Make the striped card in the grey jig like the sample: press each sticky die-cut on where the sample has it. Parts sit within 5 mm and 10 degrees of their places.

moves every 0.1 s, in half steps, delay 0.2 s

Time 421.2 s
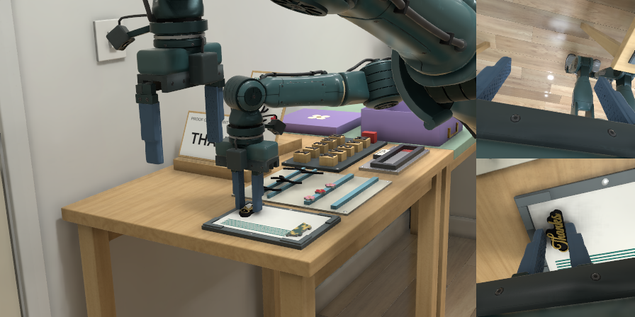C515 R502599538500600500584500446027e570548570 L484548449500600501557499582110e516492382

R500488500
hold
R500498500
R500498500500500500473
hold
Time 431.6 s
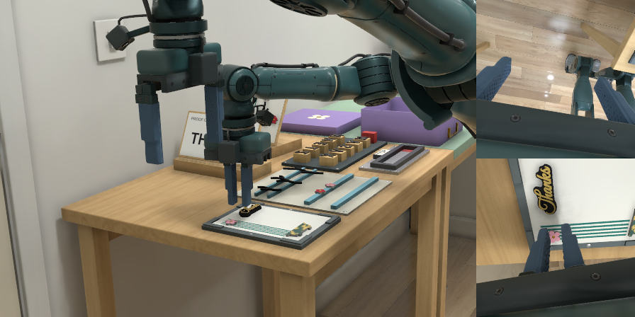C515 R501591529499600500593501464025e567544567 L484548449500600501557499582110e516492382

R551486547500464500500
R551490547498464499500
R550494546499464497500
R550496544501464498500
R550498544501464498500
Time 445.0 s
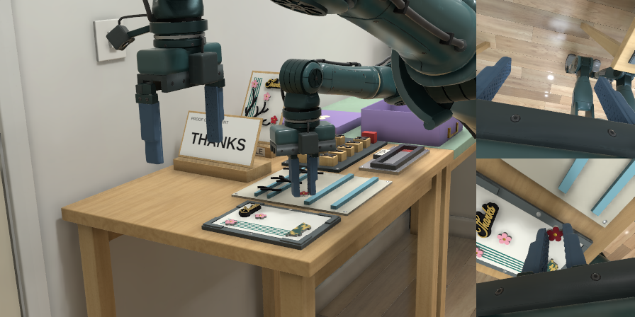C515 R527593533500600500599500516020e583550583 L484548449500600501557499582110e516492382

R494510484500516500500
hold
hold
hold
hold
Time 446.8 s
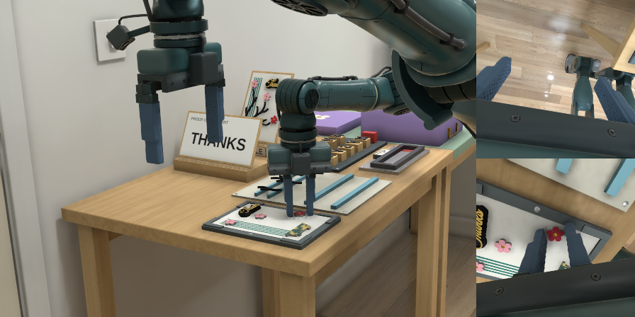C515 R526600530500600500600500503026e582553580 L484548449500600501557499582110e516492382

R500494500
hold
R500500500500500500474
hold
hold
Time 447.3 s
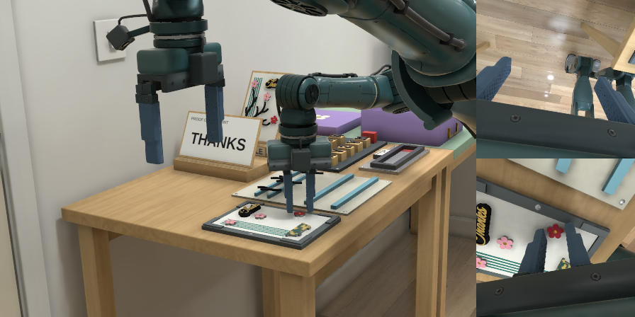C515 R526598530500600500600500503025e582553580 L484548449500600501557499582110e516492382

hold
hold
hold
hold
R500504500
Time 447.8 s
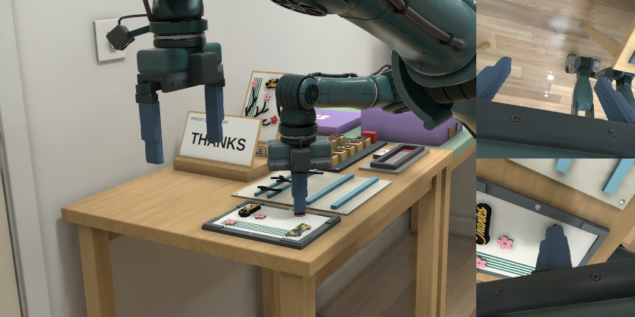C515 R526598530500600500600500503000e582553580 L484548449500600501557499582110e516492382

R500508500
R500510500
R500508500
R500508500
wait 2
R500496500
R499482502
R498466510500494500500
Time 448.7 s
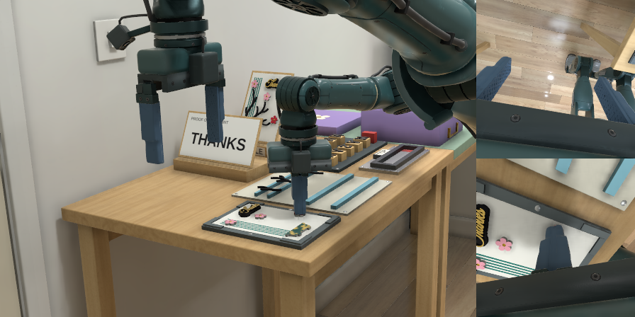C515 R526599530500600500600500503000e582553580 L484548449500600501557499582110e516492382

R499460522500486500516
R499464546500478500500
R501468566500470500500
R501476577500468500500
R500482583500466500500
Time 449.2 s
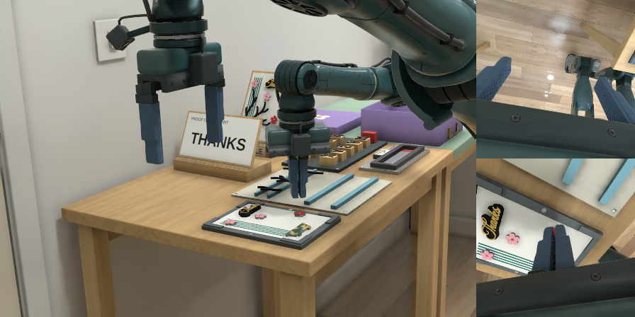C515 R525591537500600500599500515012e584548585 L484548449500600501557499582110e516492382

R500490585500468500500
R500494585500468500500e533476530
R500500585500466500500
R500504585501466498500
R502506575501468498500
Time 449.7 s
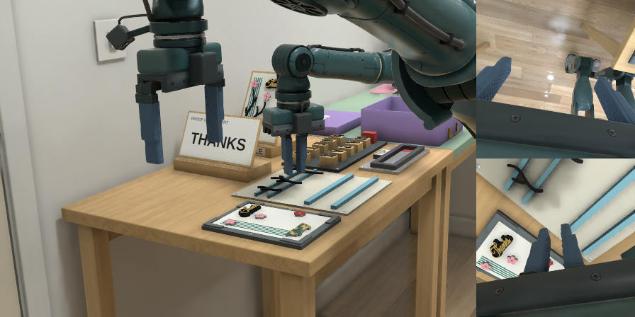C515 R525587560500600500589501545016e593542594 L484548449500600501557499582110e516492382

R500508564500470500500
R501508547500476500500
R500508530502484501500
R499504513
hold
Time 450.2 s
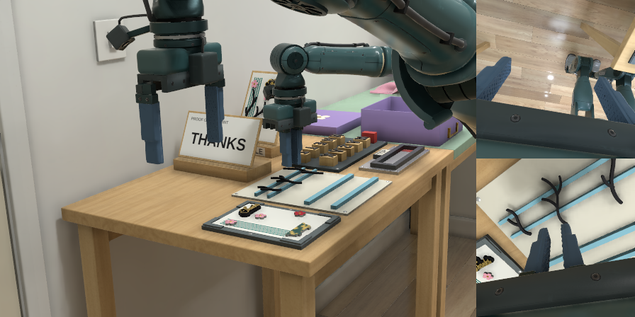C515 R525589576500600499575500566016e598540596 L484548450500600501557499582110e516492382

hold
R500516500
R499530502
R499536502
R500534500
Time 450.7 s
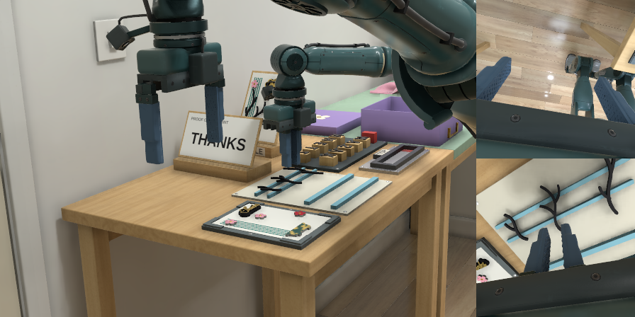C515 R525592577500600500574500568016e598542596 L484548449500600501557499582110e516492382

R500528500
R500520500
R500512500
hold
hold
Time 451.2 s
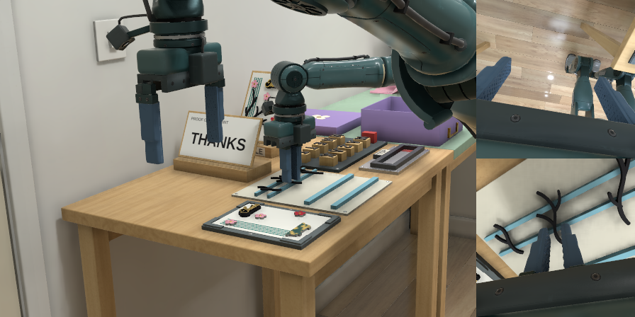C515 R525599577500600500574500568016e598545595 L484548449500600501557499582110e516492382

R500500500500502500484
hold
hold
R500500500
R500498500
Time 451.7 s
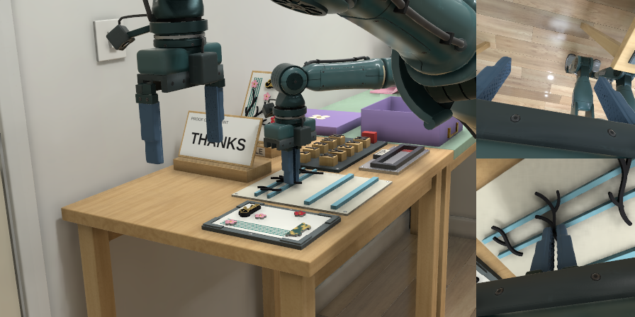C515 R525599578500600500574500567005e599545595 L484548449500600501557499582110e516492382

R500488500
R499476497
R499472488500504500500
R496474474500508500500e489486500
R491476450500512500500
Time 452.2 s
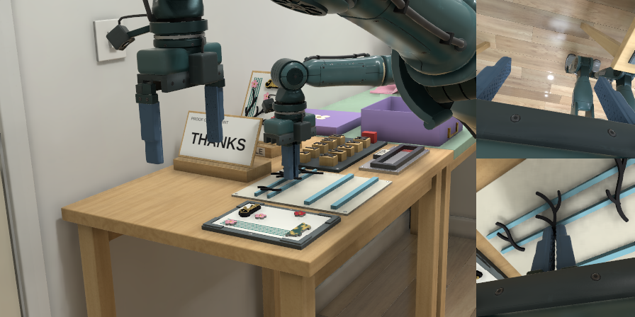C515 R525595577500600500575500566004e598543596 L484548449500600501557499582110e516492382

R488480429500514500500
R486486413500516500500
R486490408498518499500
R485496406498518499500
R485500406500516500500
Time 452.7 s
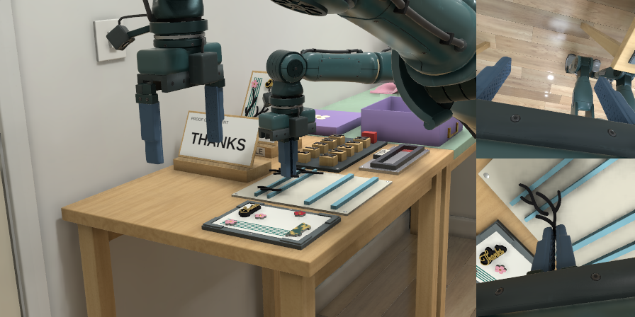C515 R522590557500600500584500555004e589543591 L484548449500600501557499582110e516492382

R486506404500516500500e452506459
R486508408500518500500e456508456
R486510408499518502500
R487512407499518502500
R487512416500518500500
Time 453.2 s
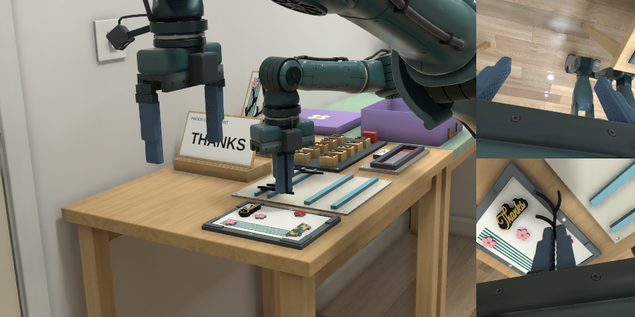C515 R518592532500600500591500541004e577547579 L484548449500600501557499582110e516492382

R490512430500516500500
R494512449499512502500
R496508470499508502500
R498504486
hold
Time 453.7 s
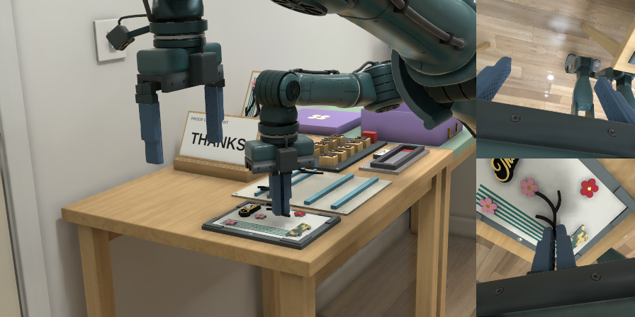C515 R516595516500600500596500528004e570550568 L484548449500600501557499582110e516492382

hold
hold
R500514500500496500500
R500526500500492500500
R502526501
R502518501
